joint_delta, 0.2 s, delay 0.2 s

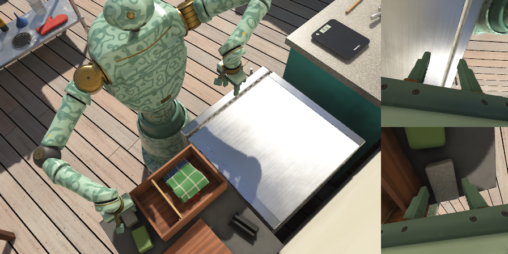R joints 62 67 -55 94 113 -111 64, 475 -434 54, 0 0 -100, -9 -100 0, 61. L joints 133 44 -114 123 140 -94 10, 397 179 212, 0 0 -100, -100 -1 0, 50. Torso joints 306. Base. Camera 901 -306 1177, -43 23 -87, 62 77 -10

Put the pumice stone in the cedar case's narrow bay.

R488495499497485515488500 B500500500
